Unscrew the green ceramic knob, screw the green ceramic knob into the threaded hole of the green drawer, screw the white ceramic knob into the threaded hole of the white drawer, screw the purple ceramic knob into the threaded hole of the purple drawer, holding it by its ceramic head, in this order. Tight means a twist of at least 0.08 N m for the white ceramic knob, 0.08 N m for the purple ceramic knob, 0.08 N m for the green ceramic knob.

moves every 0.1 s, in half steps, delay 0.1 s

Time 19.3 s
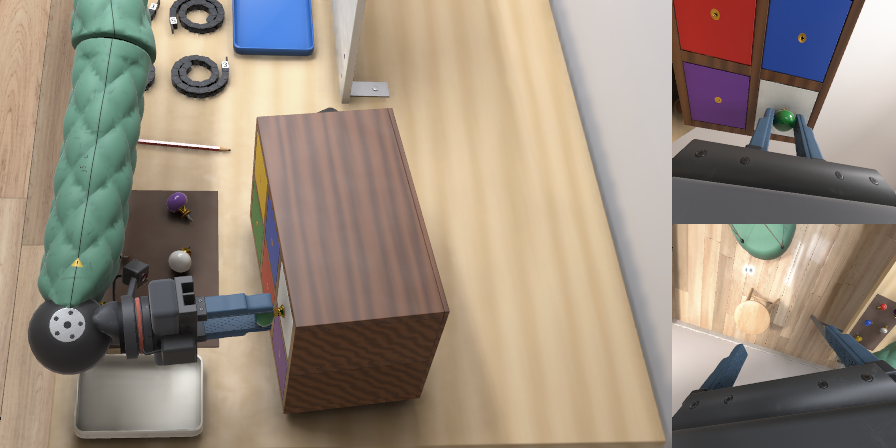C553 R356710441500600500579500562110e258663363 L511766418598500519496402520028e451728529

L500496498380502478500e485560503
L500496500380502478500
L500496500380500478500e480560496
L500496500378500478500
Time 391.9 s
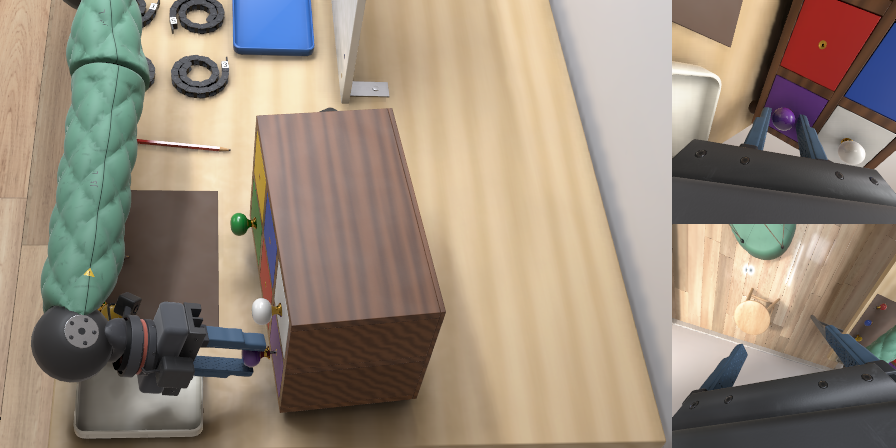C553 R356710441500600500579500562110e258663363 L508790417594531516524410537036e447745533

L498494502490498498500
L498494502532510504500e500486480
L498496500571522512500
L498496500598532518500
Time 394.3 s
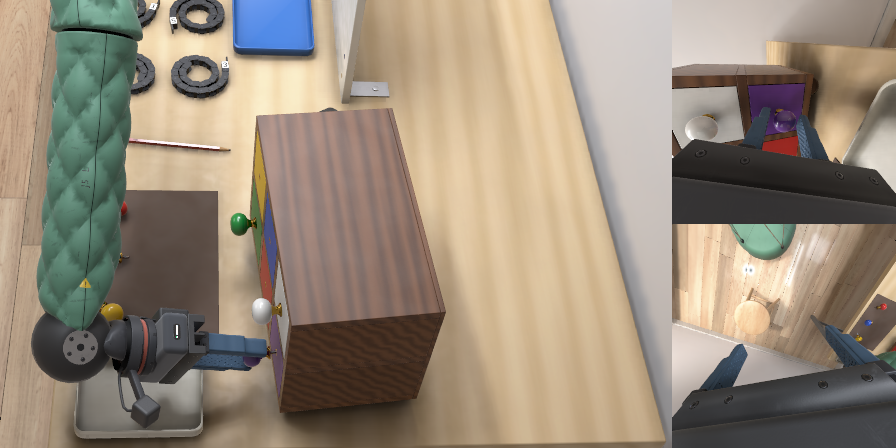C553 R356710441500600500579500562110e258663363 L508790417594531516468595503036e448698513

L498496500388464480500
L496498501388462480500
L496496499390462480500e498562510
L496496501388462480500
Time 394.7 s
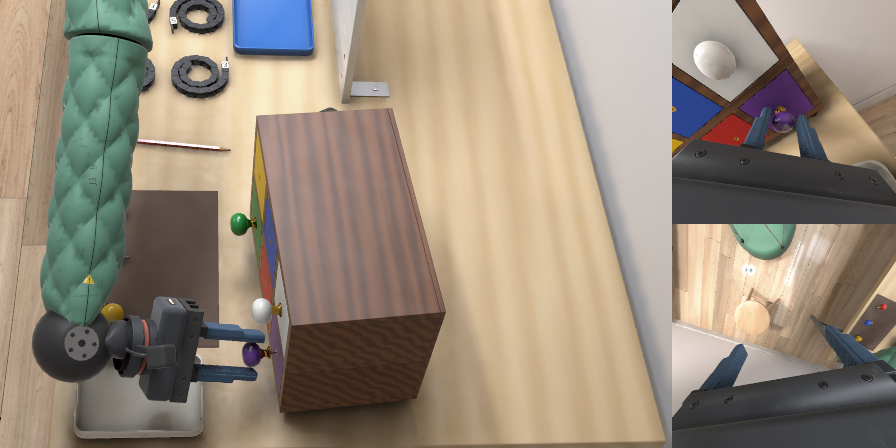C553 R356710441500600500579500562110e258663363 L509790417594531516494559419036e451711521

L498496502388464480500
L498498502388464480500e494562511
L496498499388464480500
L496496499386462479500
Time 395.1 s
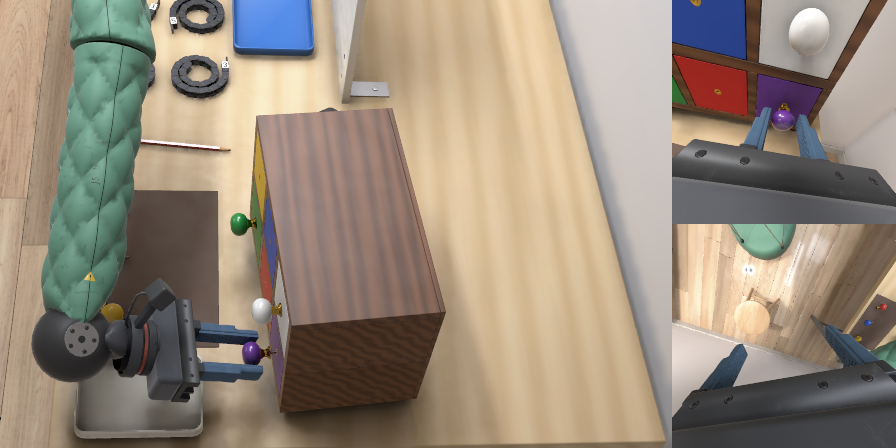C553 R356710441500600500579500562110e258663363 L508790417594531516523479405036e451723526

L498496502390462480500e487562502
L498496502388462480500
L498496500388464480500
L496498501390464480500e484558499
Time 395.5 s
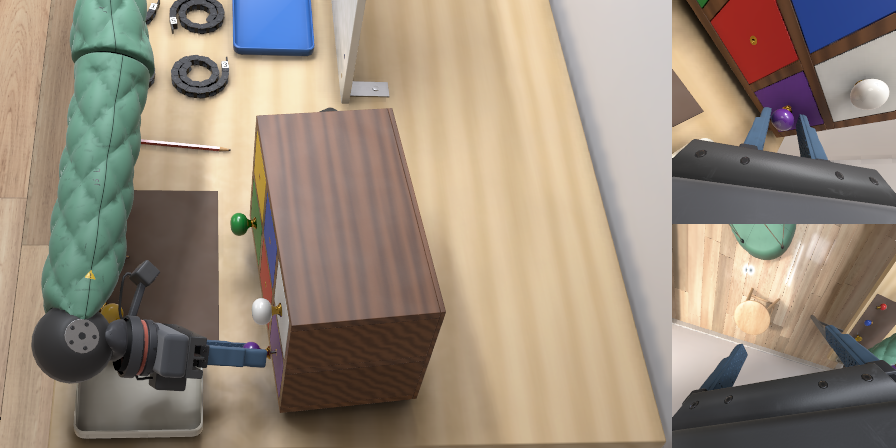C553 R356710441500600500579500562110e258663363 L509790417594531516535421450036e450732529

L496496501388464480500
L496494499394466481500
L498496500413472485500
L496496499447482489489e484532487
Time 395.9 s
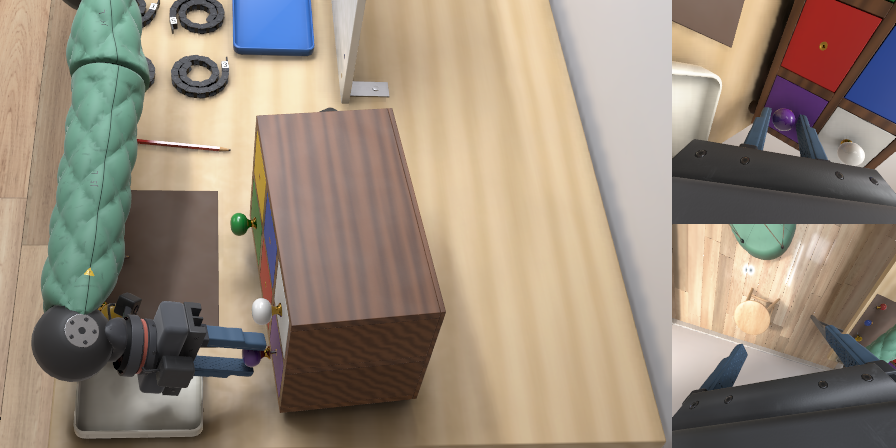C553 R356710441500600500579500562110e258663363 L508790417594532516526408531036e447743533

L496496499488496498500
L498496500532510504500
L498494502571524512500e505470475
L498496502599534516500
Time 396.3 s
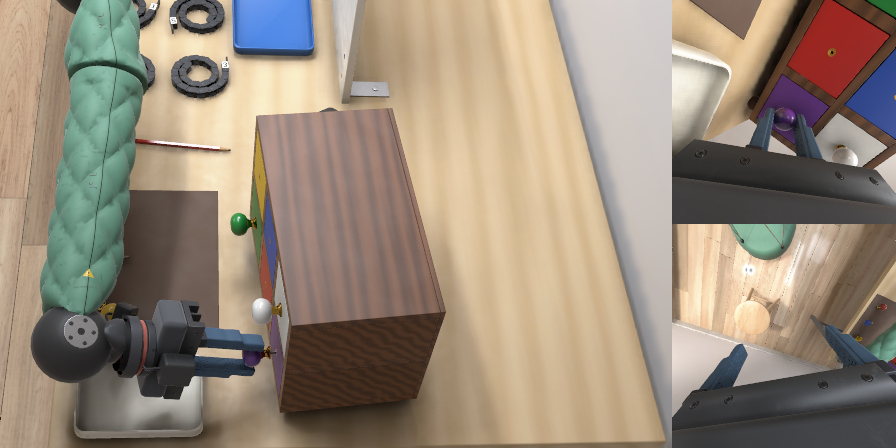C553 R356710441500600500579500562110e258663363 L508790417594531516528406520028e447743532

L498496502609536518500e508450471
L498494502611536518500
L498494500613536518500
L500494500613538518500e501452464
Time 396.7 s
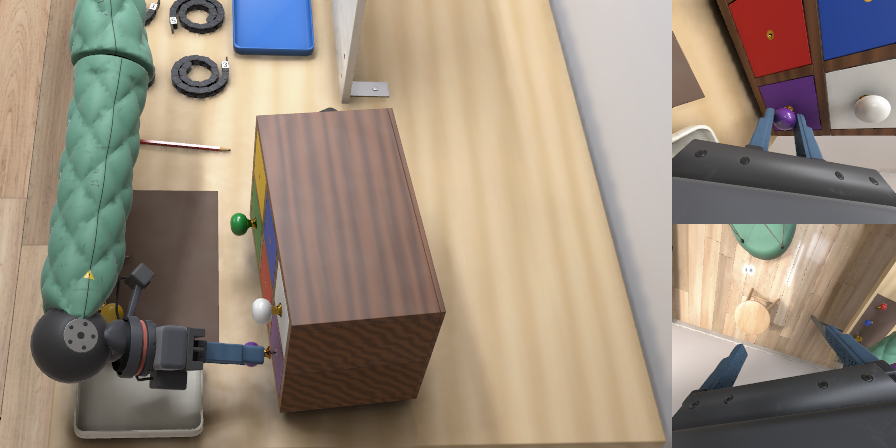C553 R356710441500600500579500562110e258663363 L508790417594531516534428439028e450731529

L500494500613538518500
L498492500613538518500
L498492500611538518500e496454458
L500492500611538518500
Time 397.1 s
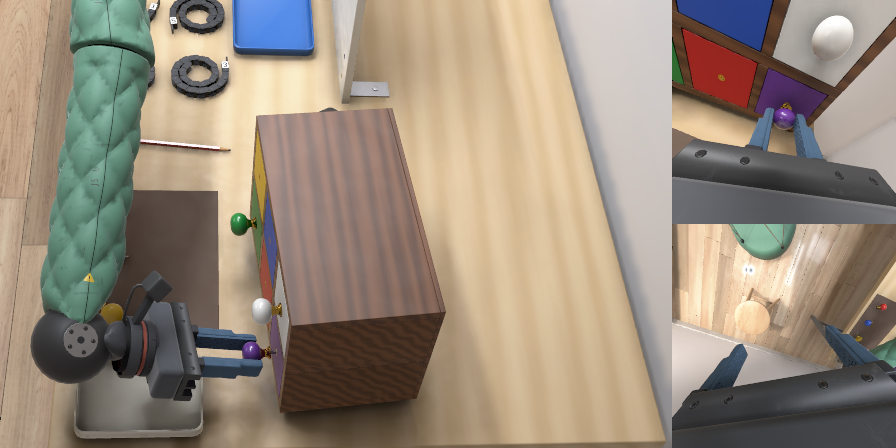C553 R356710441500600500579500562110e258663363 L508790418594531517517503401029e451720524

L500492498613540518500
L498492498611538518500
L498494498613538518500e487456453
L498494498610538520500
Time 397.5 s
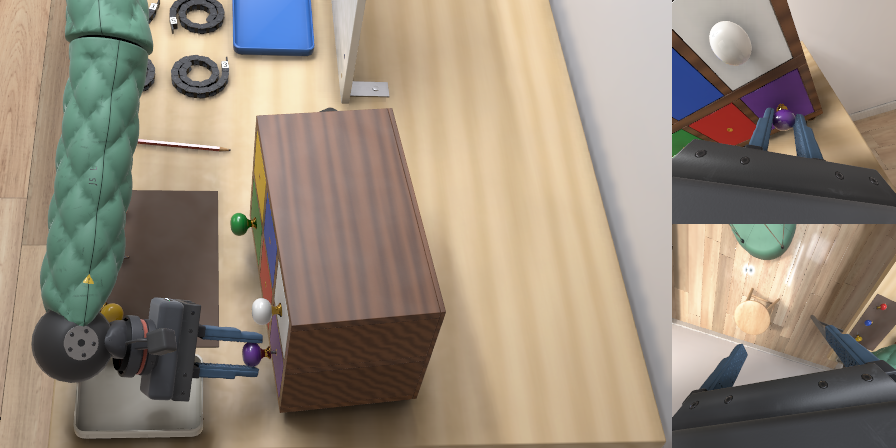C553 R356710441500600500579500562110e258663363 L509790418594531516487575435028e450708519

L496494497612538520500
L496494497611536518500
Re504508499 L496494497613538518500e478464447
L496494497602536518500
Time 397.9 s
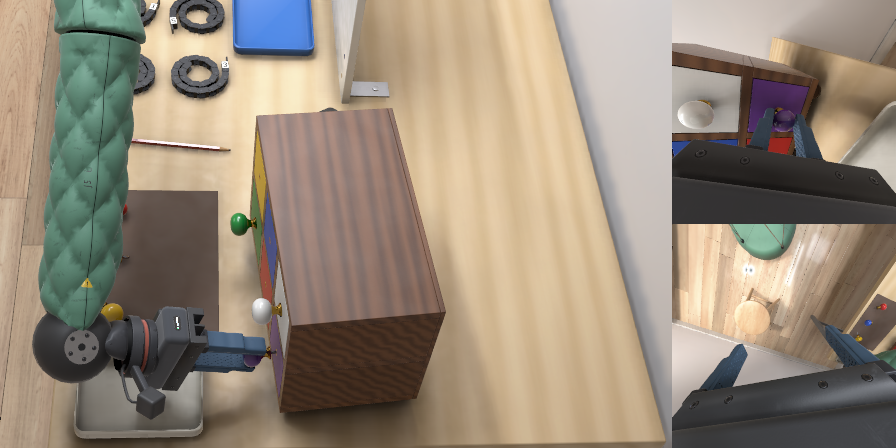C553 R356710441500600500579500562110e258663363 L509790418594531516467593517028e448698512

L496494497563522511500
L498494500524508503500
hold
hold
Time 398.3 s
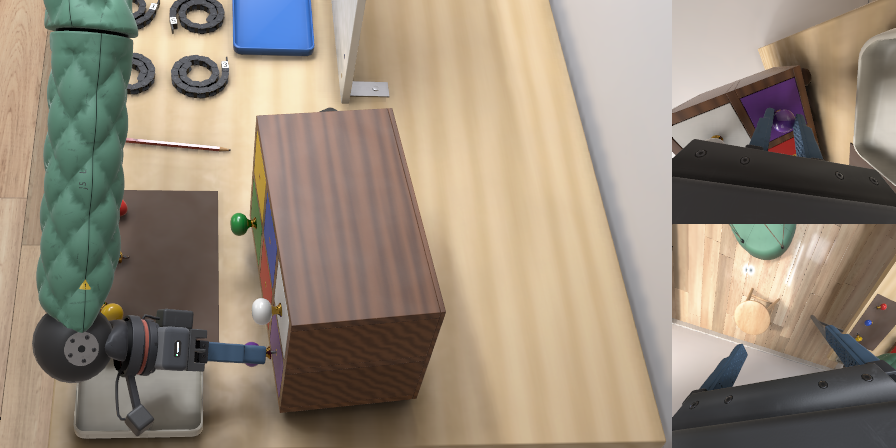C553 R356710441500600500579500562110e258663363 L509790418594531516465581546028e446694509

L498494498451486490508
L498494498405470483500
L498494500388464480500e507562516
L496498501386462479500
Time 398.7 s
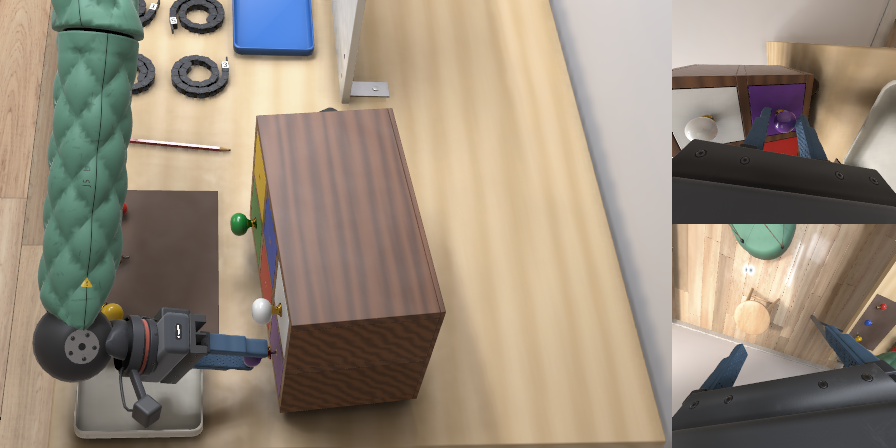C553 R356710441500600500579500562110e258663363 L509790417594531516470595492036e449700514

L496496501386462479500
L498498502388464480500
L498496502390464480500e500562512
L496496501390464480500
